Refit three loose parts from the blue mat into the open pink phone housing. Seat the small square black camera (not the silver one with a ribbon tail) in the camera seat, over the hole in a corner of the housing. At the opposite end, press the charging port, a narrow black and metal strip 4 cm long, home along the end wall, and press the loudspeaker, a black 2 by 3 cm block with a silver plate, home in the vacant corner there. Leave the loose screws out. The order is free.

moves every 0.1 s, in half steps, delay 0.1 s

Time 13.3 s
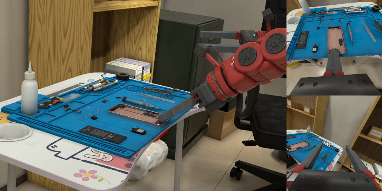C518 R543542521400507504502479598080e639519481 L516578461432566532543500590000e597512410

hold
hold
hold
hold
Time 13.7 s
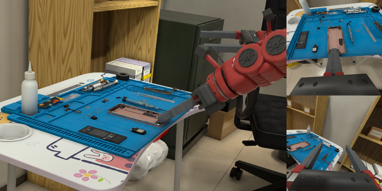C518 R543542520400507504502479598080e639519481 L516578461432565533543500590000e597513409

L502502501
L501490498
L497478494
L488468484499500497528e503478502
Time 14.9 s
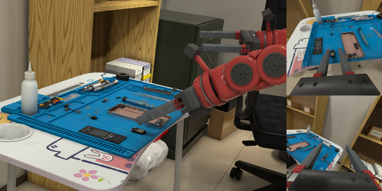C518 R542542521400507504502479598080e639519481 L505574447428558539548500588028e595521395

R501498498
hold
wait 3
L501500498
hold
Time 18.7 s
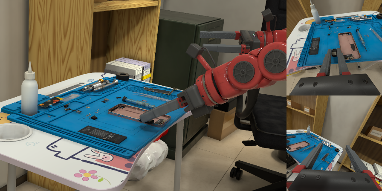C518 R542542521400507504502479598080e639519481 L507574452427558536545501589018e597516404

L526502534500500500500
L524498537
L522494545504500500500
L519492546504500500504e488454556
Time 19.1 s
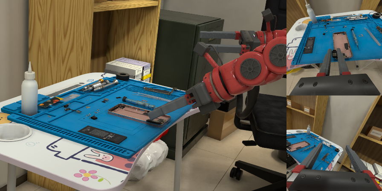C518 R542542521400507504503479598080e639519481 L511574458427558535544502590018e598506415

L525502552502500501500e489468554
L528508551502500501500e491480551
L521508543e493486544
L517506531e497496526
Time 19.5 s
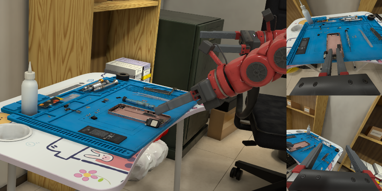C518 R542542521400507504502479598080e639519481 L515575465426558535543501590012e596499424

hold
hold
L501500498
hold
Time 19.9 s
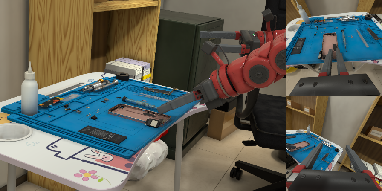C518 R542542521400507504502479598080e639519481 L516575468426557535543501590012e595498428

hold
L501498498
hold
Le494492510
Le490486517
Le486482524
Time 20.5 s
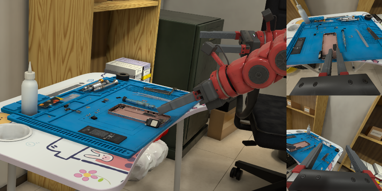C518 R542542521400507504502479598080e639519481 L516575468426557535544501590012e595498427

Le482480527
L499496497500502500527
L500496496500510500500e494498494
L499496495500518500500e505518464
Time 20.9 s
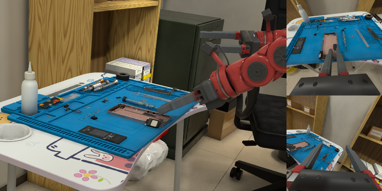C518 R542542521400507504502479598080e639519481 L516575468426557535543501590012e593496431

L498492492500526500500e514528441
L495488493500530500500e512536433
L492484490499532502500e507530437
L491484488497536501500e495524446
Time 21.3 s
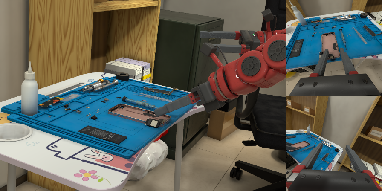C518 R542542521400507504502479598080e639519481 L516575467431557544554501584039e595499424

L490486485498542499500e479522453
L493490484497548498500e468526456
L498494480498550496500e461532456
L499498478496552495500e459544448
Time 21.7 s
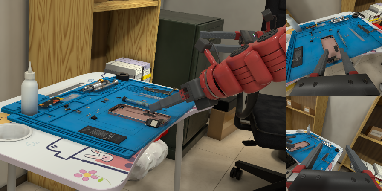C518 R542542521400507504502479598080e639519481 L514572465441557557570502571039e593502416

L496496479497554498500e448552446
L494496478497554498500e437552449
L493494480498554499500e424546456
L493496480497554498500e416540458
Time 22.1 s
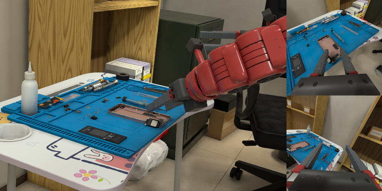C518 R542542521400507504502479598080e639519481 L514572463459559569587502549039e586509409

L492496479498554499500
L493498480497554498500
L494498478498556499500
L496500479498556499500
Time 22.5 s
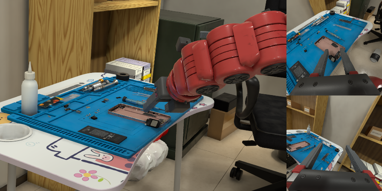C518 R542542521400507504502479598080e639519481 L512572460480561577597502524039e573515403

L494502478498556499500
L494502478499556497500
L494504478498554496500
L495504476498554496500
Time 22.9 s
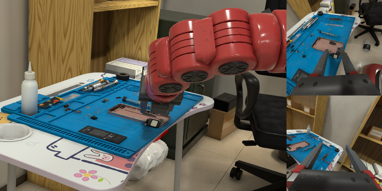C518 R542542521400507504502479598080e639519481 L512573458503562578600502495039e557518397

L494506478498554499500
L494504478498548499500
L495506481498540499500
L496500486
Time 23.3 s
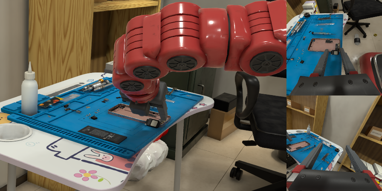C518 R542542521400507504502479598080e639519481 L511574455525563574595501468039e540517391

L498498492500514500500
hold
hold
hold
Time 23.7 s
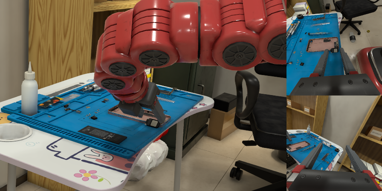C518 R542542521400507504502479598080e639519481 L510574453533563570591500458039e532515389

L504508505500502500500
L509516512500506500500
L510520515
L508518514
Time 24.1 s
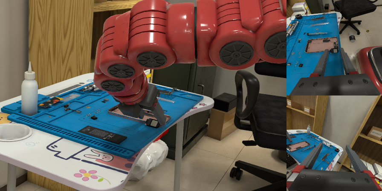C518 R542542521400507504502479598080e639519481 L511576454534563570590500456039e531515389

hold
hold
hold
L504500500499500502486
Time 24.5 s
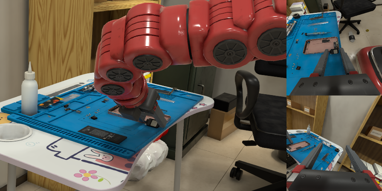C518 R542542521400507504502479598080e639519481 L512578456535563569589500455039e529515389

hold
hold
L500498500
hold
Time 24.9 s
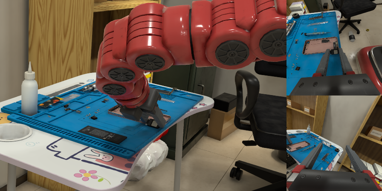C518 R542542521400507504502479598080e639519481 L512578456535564569589500455030e530515390

hold
L501498498500500500492
L501498498
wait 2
L500488500
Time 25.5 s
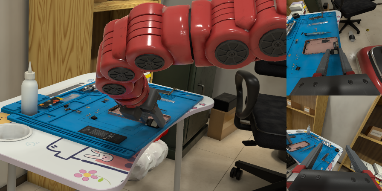C518 R542542521400507504502479598080e639519481 L512578456535564569589500455030e530515390

L502478501
L503472506493500505500
L507472511483500509500
L510478518471500513500
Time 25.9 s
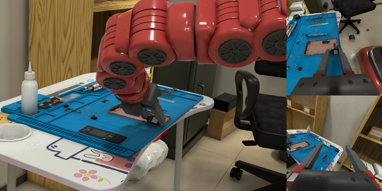C518 R542542521400507504502479598080e639519481 L512575456534565568589500455030e531515391

L512486523464498518500
L515494525458498520500
L514500527455498522500
L515502525455498522500
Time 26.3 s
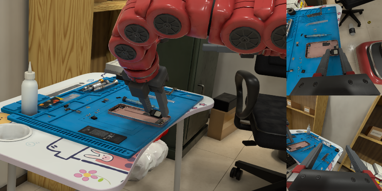C518 R542542521400507504502479598080e639519481 L514573459528579555589500455030e538511400

L513502526455498522500
L514502524455498522500
L514502524456498523500
L511502525459498522500
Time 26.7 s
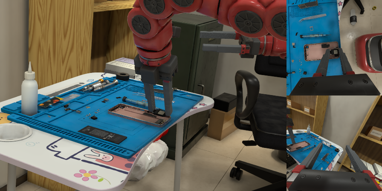C518 R542542521400507504502479598080e639519481 L516574463518592534590499456030e544507412

L513506526465498521500
L511510525476498514500
L510512522
L508510514
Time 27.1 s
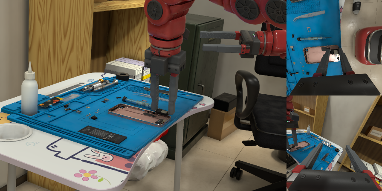C518 R542542521400507504502479598080e639519481 L518576468508598517590500457030e548503421

hold
hold
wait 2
L502502501
L501506503
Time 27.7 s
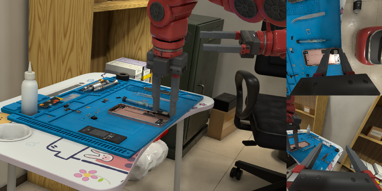C518 R542542521400507504502479598080e639519481 L518577469508598516590500457030e548503423

hold
L500504500500500500510
L500502500500500500504
hold
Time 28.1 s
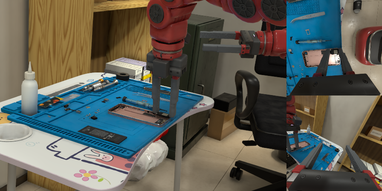C518 R542542521400507504502479598080e639519481 L518578469508598516590500457030e547503423

hold
hold
hold
hold
L501494503512500495500
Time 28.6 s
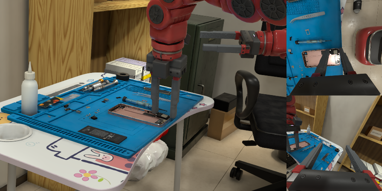C518 R542542521400507504502479598080e639519481 L518578469508598516590500457034e547503423

L500492504521500492466
L500492504521500492500
L502494501
hold
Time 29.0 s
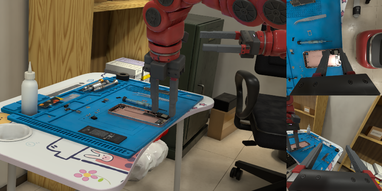C518 R542542521400507504502479598080e639519481 L518578470511596524590500457024e546504421

hold
L500496500503500499500
hold
L500500500
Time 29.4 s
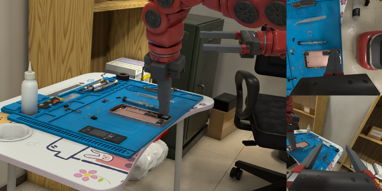C518 R542542521400507504502479598080e639519481 L518578470512596525590500457000e547504420

L501504498
L501508498
L501510498
L501510498
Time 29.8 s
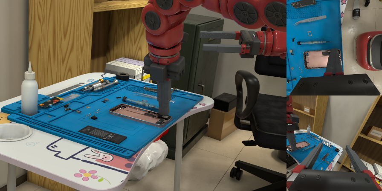C518 R542542521400507504502479598080e639519481 L518578470512596526590500457000e546505419

L501514498
L501518498
L501522498
hold
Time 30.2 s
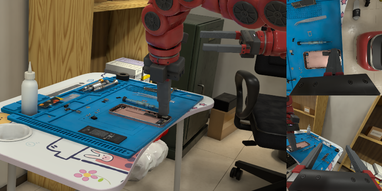C518 R543542520400507504502479598080e639519481 L518578470512596526590500457000e546505419

L499520497
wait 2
L499506497
L499494497
L496484495502494501500
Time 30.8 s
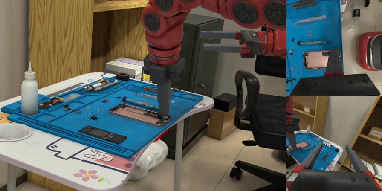C518 R543542520400507504502479598080e639519481 L518579470512596526590500457000e545505419

L491478495505486503522
L482470494512476503500
L472468493518466506500
L465476489520460505500
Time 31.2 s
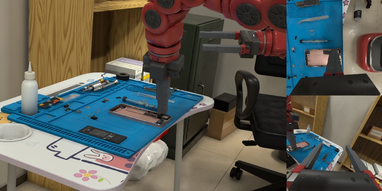C518 R542542521400507504502479598080e639519481 L517576470510595529593502462000e548505419

L460482486522456506500
L455488485522456506500
L455492485522456506500
L454494484522456506500
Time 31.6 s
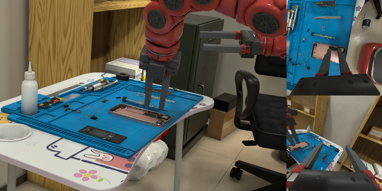C518 R542542521400507504502479598080e639519481 L511573469500592540598507483022e553507415

L453494486522454506500
L454494484523454504500
L454494484525454505500
L452492483524456507500
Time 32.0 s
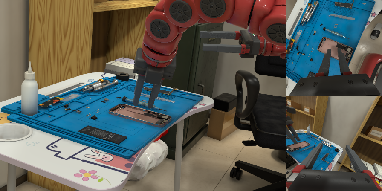C518 R542542521400507504502479598080e639519481 L504573467488586549599510507022e557509411

L452494483524456507500
L455494483522456506500
L454494484522454506500
L454494484522454506500
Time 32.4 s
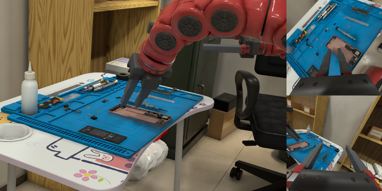C518 R542542521400507504502479598080e639519481 L497572464473579555594510531022e561511409

L454496484524454507500
L456500484522454506500
L455502483524456507500
L449506484524454507500
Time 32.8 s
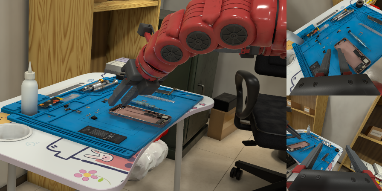C518 R542542521400507504502479598080e639519481 L490572462458572555584508554022e565512409

L446510482522456506500
L450512482520462505500
L461512484516470505500
L475508488510480503500
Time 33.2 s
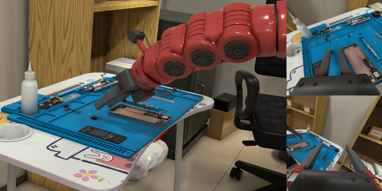C518 R542542521400507504502479598080e639519481 L482573460444564552569503572022e565514409

hold
L497500498503496499500
hold
hold
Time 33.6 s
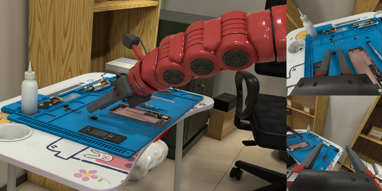C518 R542542521400507504502479598080e639519481 L479574459439562550563500578022e565515409

L501498498
L501500498
L497508501
L494518503
L492522502
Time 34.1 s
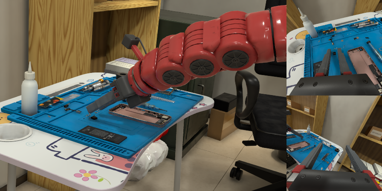C518 R542542521400507504502479598080e639519481 L479575459439562550563500578022e564515409

L493520500
hold
L501506498500500500500
hold
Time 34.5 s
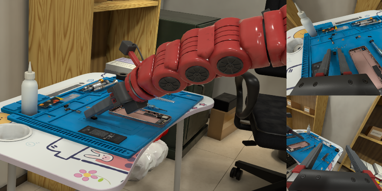C518 R542542521400507504502479598080e639519481 L478578459439562550563500578022e562517408

L501500498500500500485
hold
hold
hold
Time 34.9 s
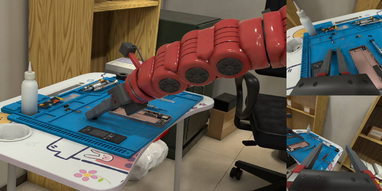C518 R542542521400507504502479598080e639519481 L478579459439562550563500578010e562517407

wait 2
L501498498500500500497
L501498498500500500497
L501498498500500500497
L501498498500500500497
L501498498500500500497
L501498498500500500497
L501498498500500500497
L501496498500500500497
L503486502500500500497
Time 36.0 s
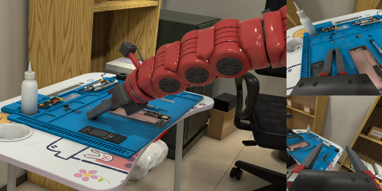C518 R542542521400507504502479598080e639519481 L478579459439562549563500578010e562517408

L508476510500498500497
L522470527500492500497
L538472543500484500497
L545480550498480499497
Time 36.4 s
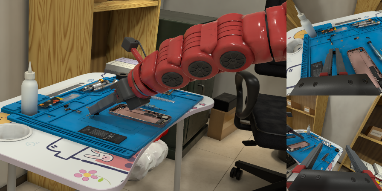C518 R542542521400507504502479598080e639519481 L479576461438562548561500579010e563515410

L542484550500478500497
L533484551501482503497
L523480553502482504497
L522482554502484504497
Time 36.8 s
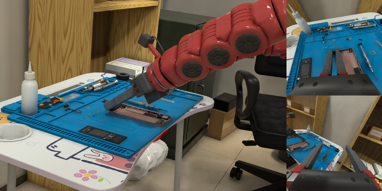C518 R543542521400507504503479598080e639519481 L487575468434563540552501585010e568505420

L525488556503484502497
L528498556502486501497e503470571
L528506547502490501497
L522506538502494501497
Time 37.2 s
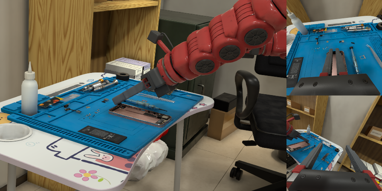C518 R542542521400507504502479598080e639519481 L491575476430562535545501589010e570499431

L515502525502498501497
L507500511502500501497
L504500505500500500497
L503500502500500500497
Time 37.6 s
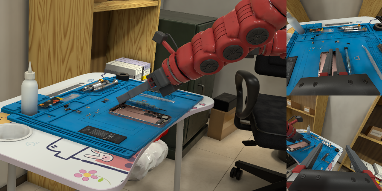C518 R542542521400507504502479598080e639519481 L493576480429561534543500590010e570498436

L503498499500500500497
L503498499500500500497
L501498498501500498497
L503502499501500498497
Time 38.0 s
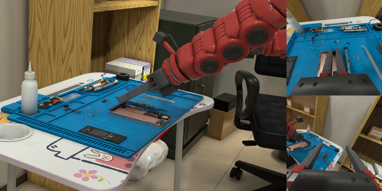C518 R542542521400507504502479598080e639519481 L493576480429561534543501590010e570498437

L503504499501500498497
L503506499500500500497
L501504498502500501504
hold
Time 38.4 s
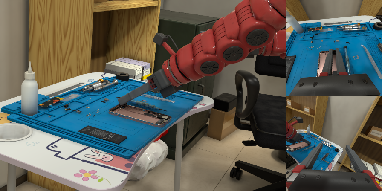C518 R542542521400507504502479598080e639519481 L493577481429562534543500590010e570498437

hold
hold
hold
hold
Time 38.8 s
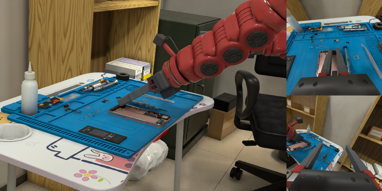C518 R542542521400507504502479598080e639519481 L493577481429561534543500590014e570499436

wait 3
L505486496
L508478493
L510476494
hold
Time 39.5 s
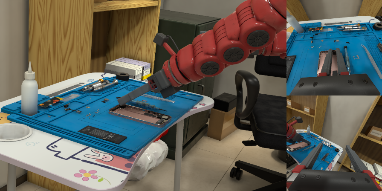C518 R542542521400507504502479598080e639519481 L493576480429561534543500590014e570498436

Le506500494
hold
Le503508490
hold
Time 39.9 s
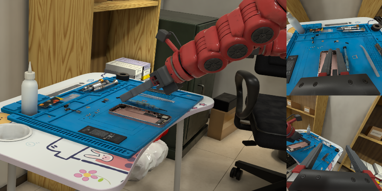C518 R542542521400507504502479598080e639519481 L494574480429561534543500590014e572497435

L501498498e503512488
Le503512488
hold
Le502510489
